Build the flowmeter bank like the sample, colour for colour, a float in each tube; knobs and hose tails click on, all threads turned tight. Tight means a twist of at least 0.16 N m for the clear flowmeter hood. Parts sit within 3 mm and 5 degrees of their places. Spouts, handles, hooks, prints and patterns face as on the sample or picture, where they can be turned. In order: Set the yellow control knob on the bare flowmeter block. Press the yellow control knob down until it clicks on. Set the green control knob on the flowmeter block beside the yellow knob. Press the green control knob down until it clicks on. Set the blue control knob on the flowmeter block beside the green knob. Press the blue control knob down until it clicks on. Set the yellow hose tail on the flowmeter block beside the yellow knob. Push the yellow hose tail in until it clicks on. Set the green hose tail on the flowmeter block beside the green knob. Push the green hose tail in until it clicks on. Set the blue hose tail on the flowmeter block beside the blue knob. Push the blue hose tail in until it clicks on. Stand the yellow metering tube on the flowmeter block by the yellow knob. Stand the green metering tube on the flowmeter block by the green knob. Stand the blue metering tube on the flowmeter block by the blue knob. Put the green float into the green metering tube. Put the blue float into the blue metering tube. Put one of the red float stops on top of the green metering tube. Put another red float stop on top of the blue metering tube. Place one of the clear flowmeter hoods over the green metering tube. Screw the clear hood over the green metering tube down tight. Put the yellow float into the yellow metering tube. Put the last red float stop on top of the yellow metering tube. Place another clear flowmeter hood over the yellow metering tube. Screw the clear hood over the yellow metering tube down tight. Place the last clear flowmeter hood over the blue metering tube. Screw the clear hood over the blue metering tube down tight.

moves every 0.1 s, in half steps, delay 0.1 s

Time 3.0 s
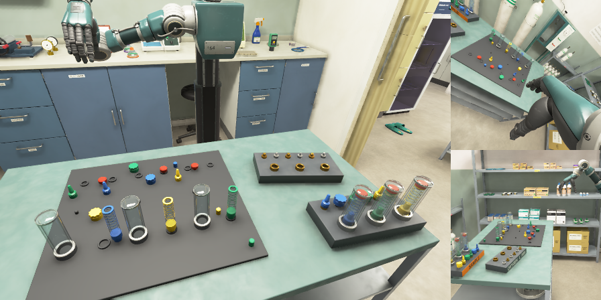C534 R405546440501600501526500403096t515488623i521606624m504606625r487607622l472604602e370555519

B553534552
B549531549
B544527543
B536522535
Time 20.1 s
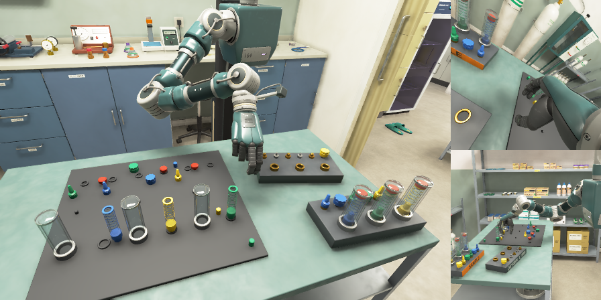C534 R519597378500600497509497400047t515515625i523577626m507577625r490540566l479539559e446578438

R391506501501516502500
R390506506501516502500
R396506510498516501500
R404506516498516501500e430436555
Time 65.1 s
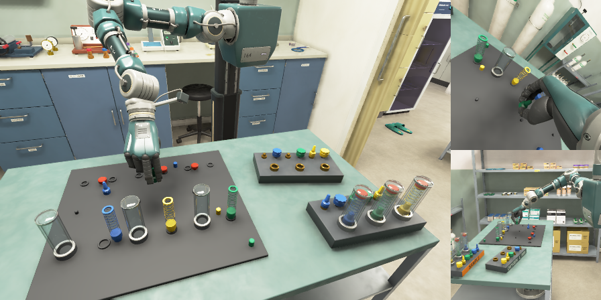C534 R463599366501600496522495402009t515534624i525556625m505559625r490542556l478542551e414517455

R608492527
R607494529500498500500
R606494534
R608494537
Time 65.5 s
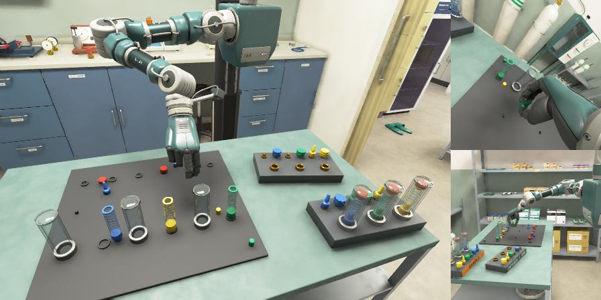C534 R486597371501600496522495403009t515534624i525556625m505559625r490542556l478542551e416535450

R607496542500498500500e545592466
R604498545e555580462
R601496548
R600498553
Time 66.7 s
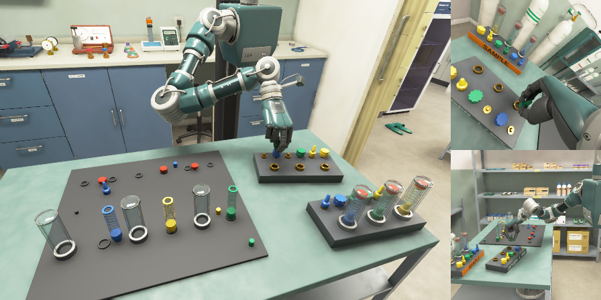C534 R548597403501600496525496403009t515534624i524556625m505560625r490542556l478542551e460579430

R557526550
R537530534500498500500
R517526518
R505518509
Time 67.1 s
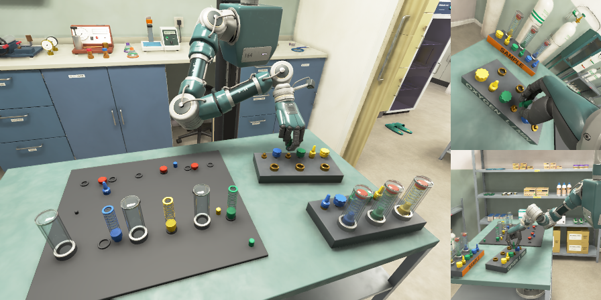C534 R558603412501600496526496404009t514534624i525556625m505560625r490543556l478542551e473585431

hold
R501502502
hold
Rt502516495m500490496
hold
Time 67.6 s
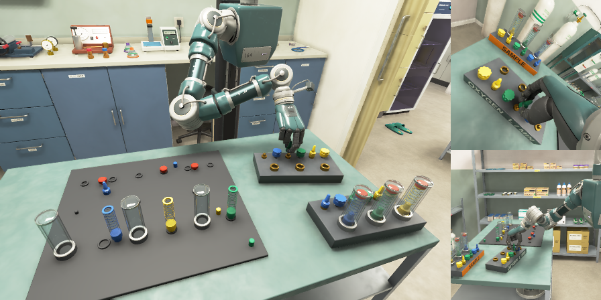C534 R559605413501600496526496404009t514534624i525555625m505560625r490543556l478542551e473586432

hold
hold
hold
R499500503
hold
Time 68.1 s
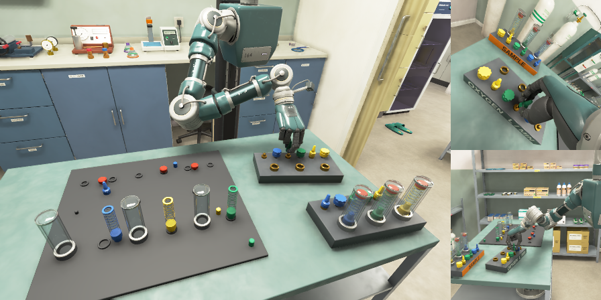C534 R559604413501600496526496404009t514534624i525555625m505561626r490543556l478542551e473586432

hold
R501500504
hold
Rm500489495
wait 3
R506504504496500501500
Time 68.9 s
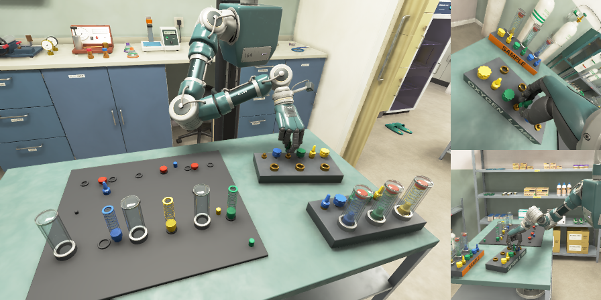C534 R558605413501600496526496404009t514534624i525555625m506561625r490543556l478542551e473586432

R509508508
R507512508496500499500
R501514504
R499516503
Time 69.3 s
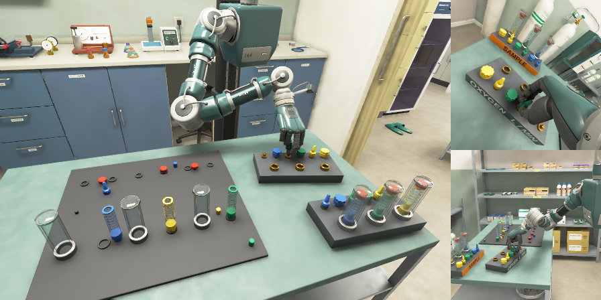C534 R560607413501600494526494404009t514534624i525555625m506561625r490543556l478542551e474587433

R501514502
hold
R501502504
hold
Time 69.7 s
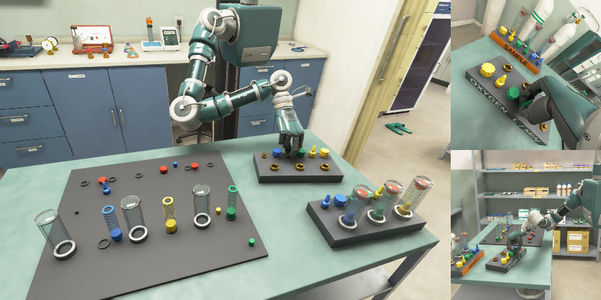C534 R559609413501600494526493404009t514534624i525555625m506561625r490543556l478542551e473588434

hold
R501500502t502508498i499496499m500494498
R501498502t500499500i500499500m500499500
Ri500501500m500501500
R501496502t500499500i500502500m500502500
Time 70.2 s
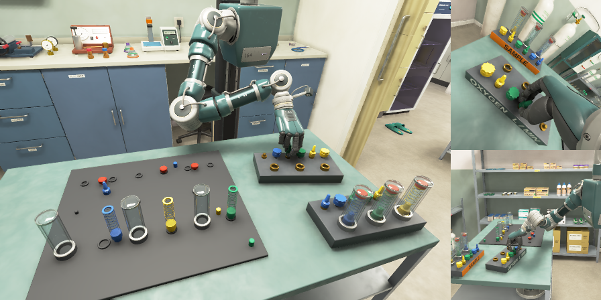C534 R559609413501600494526493404011t514532624i525556625m506561626r490543556l478542551e473588434

R499486503t500499500i500503500m500502500
R498478501t500498500i500503500m500503500
R498484501t500495500i500509499m500505499r500499502l500498502
Rt501496500i499508500m500503499r500498506l500499502
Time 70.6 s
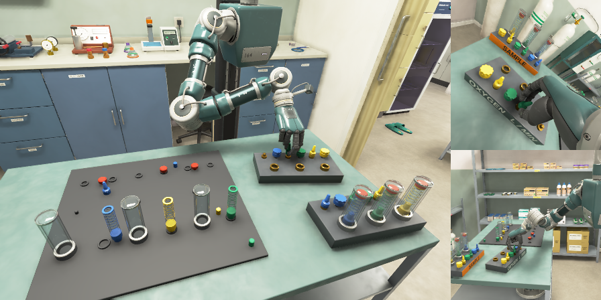C534 R559606413502600494526493404017t514531624i525560625m506565626r490543556l478542551e473588433

Ri499505500m501501500r500499505l501498505
Rl500500504
Rt500504500i499498500m501498500r500499505l501499506
Rt500505500i500496500m500495500
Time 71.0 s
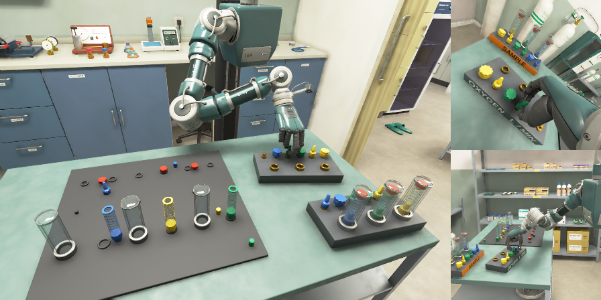C534 R559606413501600494526493404024t515528624i524566625m506567625r490541562l478540556e473587433

R501500504i500496500m500495500
R501502504t500504500i500496500m500495500e499494496
Rt500503500i500496500m500495500
R501502502t500503500i500496500m500495500
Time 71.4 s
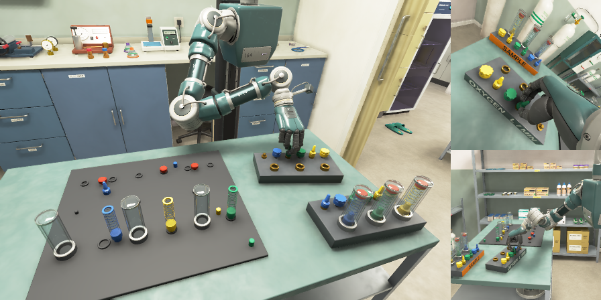C534 R559606413501600494526493404013t515533624i524561625m507560625r490540566l479539560e473587433

R501506502i500498500m500499500
R501512504t500503499m500498499r500500499l500500499
R501518504t501506498i499498499m500497498r500500497l500500497
R499526504
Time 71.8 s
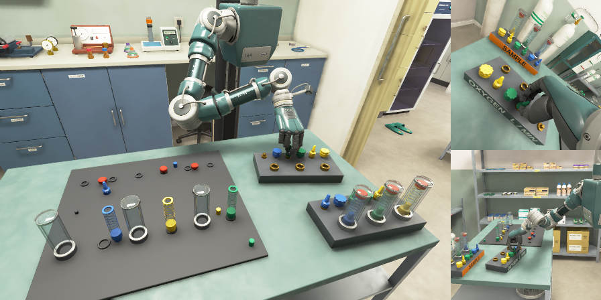C534 R559607413502600493526493404008t515536624i524558625m507559625r490540565l479539559e473587433

R499532504r500500497l500500497
Rr500500497
R501530504503500503500t501504499l500501498
Rr499501498
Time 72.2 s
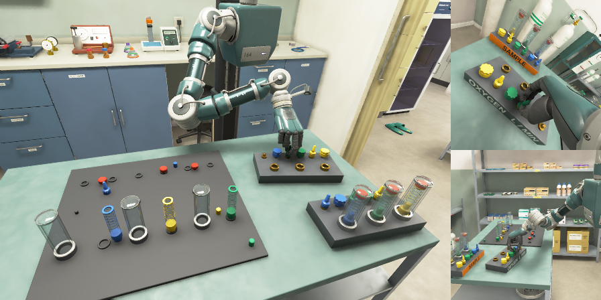C534 R559608413503600492526492404008t515536623i523559625m507559624r490540561l479539556e472587434

Rl500501499
R501526504t501503500i500499500m500497500
R499514504t500502500m500499500r501500500
R499502504t500501500i500501500m500501500r501499501l500499501
R501500504t500499500i500501500m500501500
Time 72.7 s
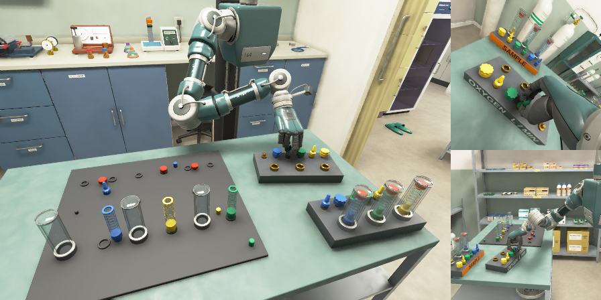C534 R559608413502600493526493404009t515535623i524559625m507559624r490541560l478541555e472587433

R501496504t500498500i500502500m500502500
R501484504t500497500i500503500m500503500
R499470503t500493500i500507500m500506500r500500501
R496454499t500490500i500510500m500510500r500500502l501500502
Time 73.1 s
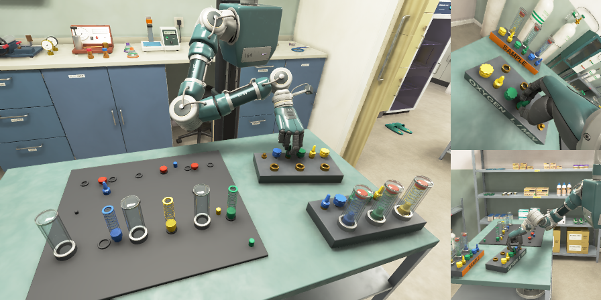C534 R559606413501600494526494404013t515534623i524561625m507562624r491540561l478540555e473587433

R490446495500502500500t500491501m500508501l501499502
R471452478500506500500i500505500r499500502l501499502e483474482
R448464459500510500500t500497501r499500502l500500502e455470486
R424474445500512500500r500500502e429468497
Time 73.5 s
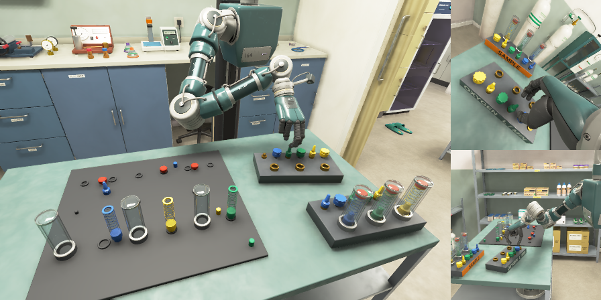C534 R556597411501600494524494403033t514523624i524571625m507571625r490540563l479539557e473584430

R412482441500514500500r500500502e417468505
R407490439500514500500l500500501
R405494439501514502500
R403496444501514502500
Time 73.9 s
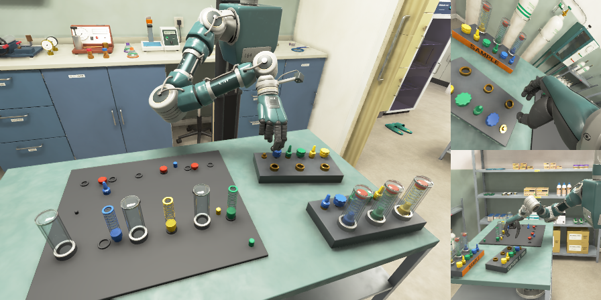C534 R538593399501600494515494401035t514522625i524572625m507571625r490540565l479539559e457577431

R402498447498516501500m500501500
R399500452498516501500
R398500454500516500500e415440535
R397500457500516500500
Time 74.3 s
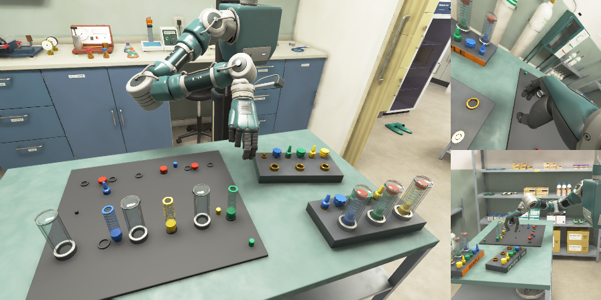C534 R518593387500600494504494400035t514522625i524572625m507572625r490540566l478539560e439569437

R395500460500516500500
R394502466500514500500
R392502469500514500500
R392504473498516501500
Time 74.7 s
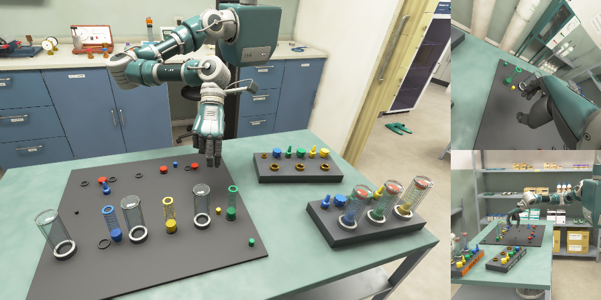C534 R495594378500600495493495400036t514522625i524572625m507572625r490540566l478539560e423554445

R390504476500516500500
R392506482500514500500
R391504484500514500500e492360526
R389506489500516500500e502390525
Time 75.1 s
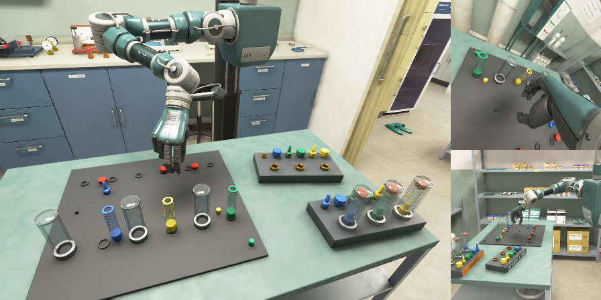C534 R472595373499600495482495402036t514522625i524572625m507572625r490540566l478539560e415526452

R385506491500516500500e504418524
R385510497501516502500e506436519
R388512500501514502500
R391516503500514500500
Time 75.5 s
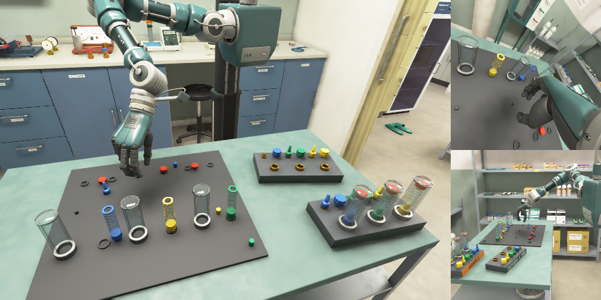C534 R448597371499600496471496404036t514522625i524572625m507572625r490540566l478539560e416507457

R398522505500514500500
R420528508500510500500
R443532507499506503500
R472528505499504503500
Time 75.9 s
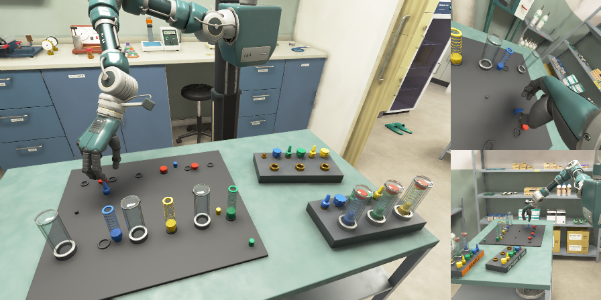C534 R427602371499600497463496407036t514522625i524572625m507572625r490540566l478539560e416503459

R491520503
R501510504
R503502503500500500500
hold
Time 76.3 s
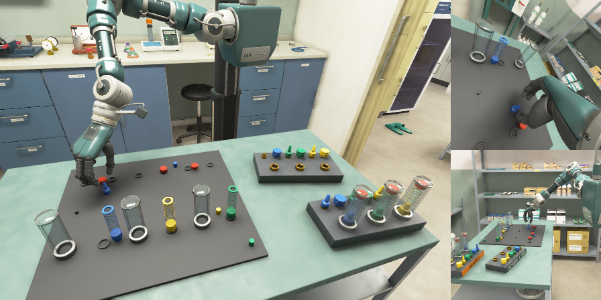C534 R423606372498600496461496408036t514522625i524572625m507572625r490540566l478539560e415506458

hold
hold
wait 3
R499518504t501506500i500496500m500495500
R499538504
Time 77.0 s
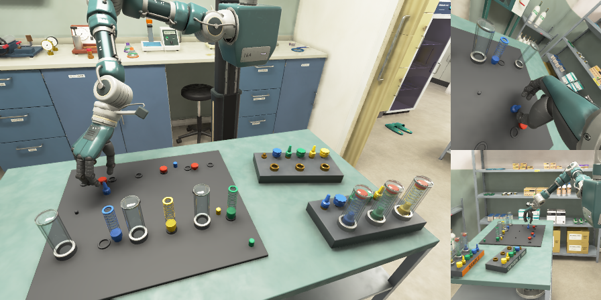C534 R423606372498600496461496408035t514522625i524572625m507572625r490540566l478539560e415506458

R499552504t500506500i500496500m500495500
R501548502t500505500i500496500m500495500
R501532502t500505500i500496500m500495500
R501514504t500505500i500496500m500495500
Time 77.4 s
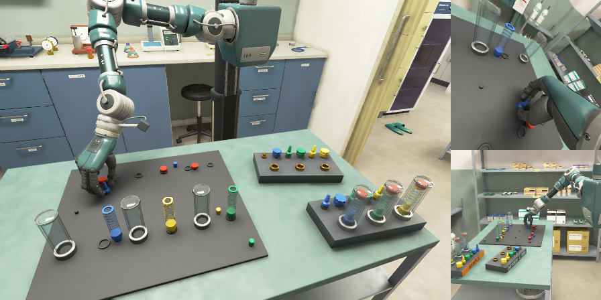C534 R423617372498600497461496408021t515530625i524566625m507565625r490540566l478539560e414513457

R501502504t500505500i500496500m500495500
Rt500505500i500496500m500495500
Rt500500499i500496500m500500499
Rt500506498i500499499m499497498
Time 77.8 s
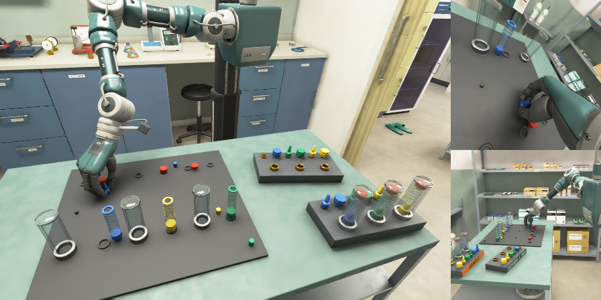C534 R423617372498600496461496408014t515533625i524562625m507561626r490540566l478539560e414515456

Rt501513496i499497499m499494498r500501498l501500498
Rt502517494i499495498m499492497r500500497
Rt501512496m500494497r500500497l501500497
Rm500494497r500500497
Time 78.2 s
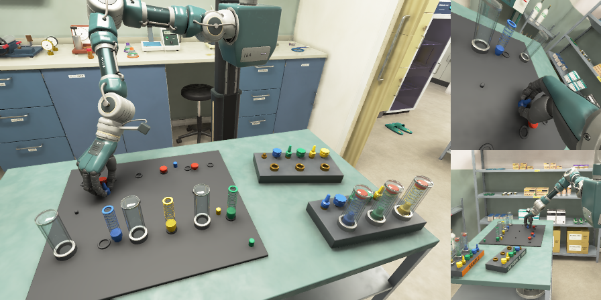C534 R423618372498600496461496408011t516536624i524562625m506560625r490540563l479539558e414515456

Rr500500497l501500497
R503486503r500500497
R507472502
R523460500m500494498r500501497l500500498
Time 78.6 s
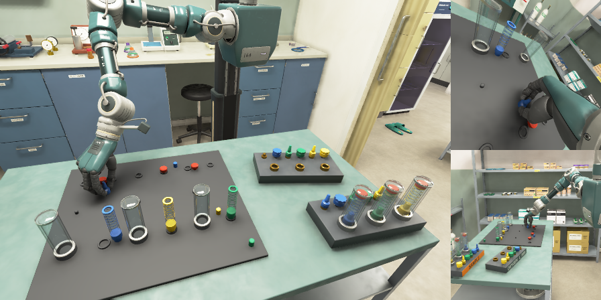C534 R423616372498600496461496408011t515535624i524562625m506560625r490540560l479539555e414514456

R546458499500502500500
R577462497
R599468498500502500500r499501498l500501499
R610474501500502500500
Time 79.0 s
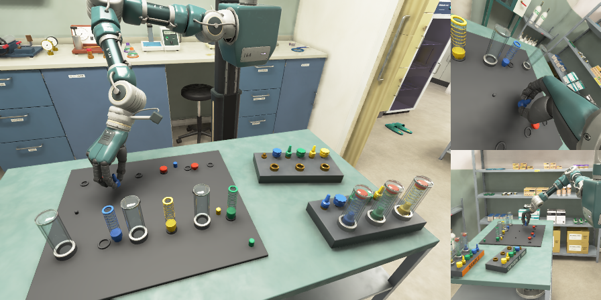C534 R435608371498600496460496408011t515535624i524562625m506561625r490541558l479539553e414512457

R613476504500504500500t500513496i499493498m500493497r500501499l500501499
R615480509t500515495m500492497r500502499l500501499
R613482515500504500500t501516494i498492497
R610484520m499491496l500501499
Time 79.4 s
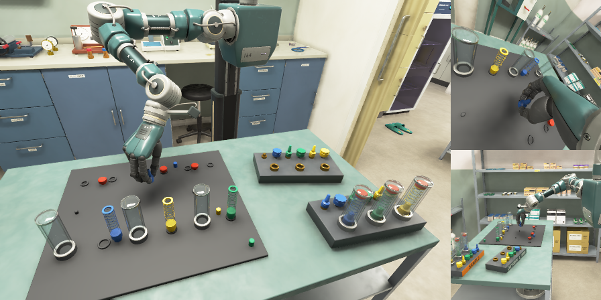C534 R458604371498600497458496409011t515535624i524562625m507561625r490542556l478541551e414525453

R610484526500504500500
R610486530t501516495
R609488535500504500500
R608488539500504500500
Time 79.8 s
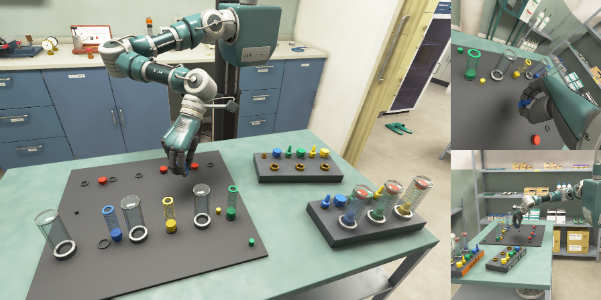C534 R481601376498600496456496410011t515535624i523562625m506560625r490543556l478542551e421548446

R607488546
R602490552500504500500
R599492555
R587494551500502500500e570530464
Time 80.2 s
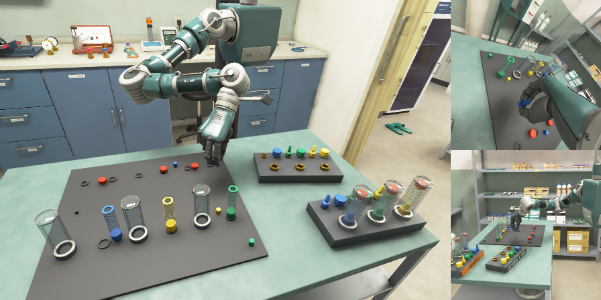C534 R503598385498600496454496411011t515535624i523562625m506560625r490543556l478542551e436566437

R575494546500502500500e546470448
R566496545e535422435
R565498550501502497500e545404432
R570500557501504497500e560408435
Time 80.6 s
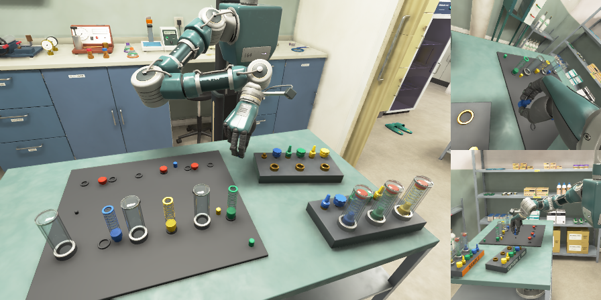C534 R519597395497600495453495412011t515535624i523562625m506560625r490543556l478542551e449563426

R572504562e577420442
R574512568503502501500e593436451
R563520561503502501500e588456466
R543528545e563474481
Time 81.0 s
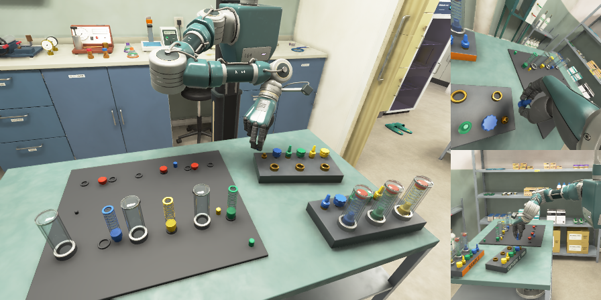C534 R534599407498600496451495413011t515535624i523562625m506560625r490543556l478542551e465547414

R522530526e533488491
R508522512e516494497
R504512505e506494498
hold
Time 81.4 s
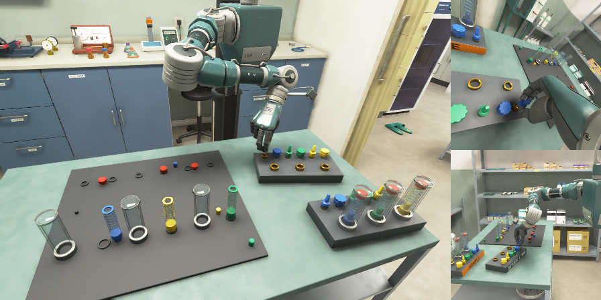C534 R538604411498600496451495413011t515535624i523562625m506560625r490543556l478542551e475543411

hold
hold
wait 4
R501504504501500502500
R502508506501500504500e512492498
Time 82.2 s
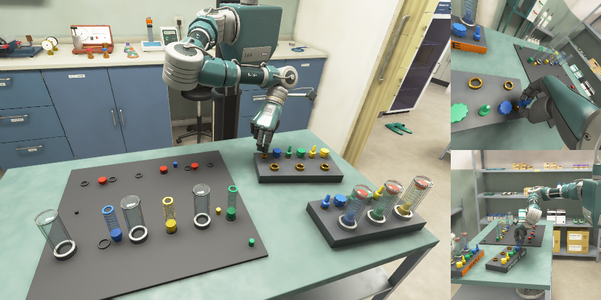C534 R538605411498600496451496413011t515535624i523562625m506560625r490543556l478542551e475543411

R502512506e511484496
R503514503e512488498
R501516504e508494499
R501514504e508494499
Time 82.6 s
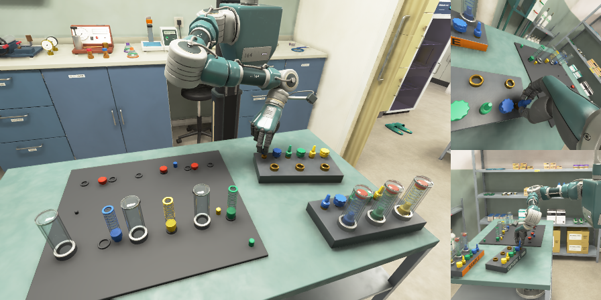C534 R538607412496600497451495413011t515535624i523562625m506560625r490543556l478542551e477541410

Re502494499
hold
hold
hold
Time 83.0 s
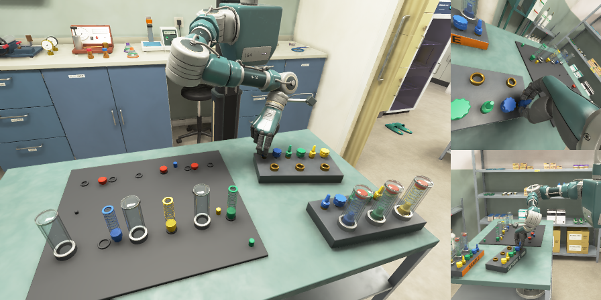C534 R538609412496600497451495413011t515535624i523562625m506560625r490543556l478542551e478540410

Rt501512496i499494498m500494498
Rt500504499i500498499m500498499
R501498502t500499500i500501500m500501500
R501496502t500499500i500501500m500501500
R501488502t500498500i500502500m500502500e499484498
R500480500t500498500i500502500m500502500e499478498
Rt500497500i500504500m500504500e499480498
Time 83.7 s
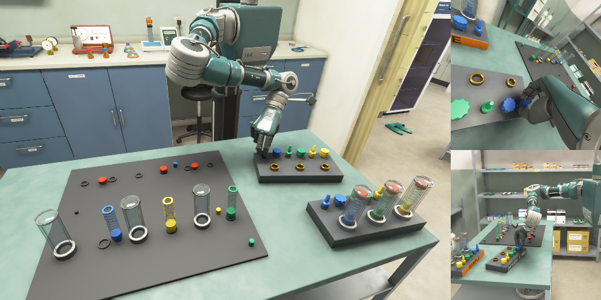C534 R538608412496600497451495413015t515533624i524564625m506562625r490543556l478542551e478539410

Rt500495500i500503500m500503500r500499502l500499501
Ri500501501r500497503l501498505
R501498502i500499501r500498506l501499504
Rt501504500m500497500r500499508l501499507
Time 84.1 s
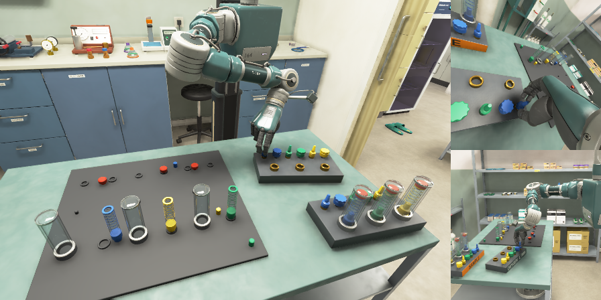C534 R538606412496600497451495413024t514528624i524567625m506566625r490541558l478540552e478536410

R501500502t501506500i500494500m500495500
R501502504i500494500m500495500r500500504
R501502504t500505500i500494500m500495500
R501502504t500504500i500494500m500495500
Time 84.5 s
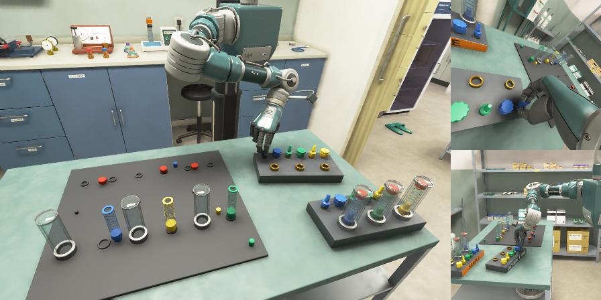C534 R538606411496600497451495413014t515533624i524562626m506562625r490540566l479539559e478536410

R501502502t500504499i500497499m500498499
R501504502t500507497i499496498m500497498r500500498l500500498
R501512502m500497498r500500497
R501518504t501507498i499496499m500496499r500500497l501500497
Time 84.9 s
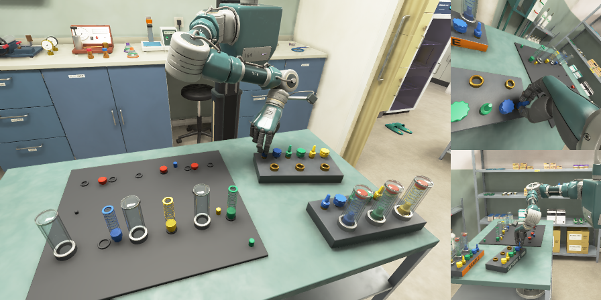C534 R538607411496600497451495413007t515536624i524557625m506559625r490540566l479539559e478536410

R499526504t501508498r500500497
R499532504501500502500m500495499r500500497l501501498
R499534504t501510497i499496498m500495498r500500497l500500498
hold
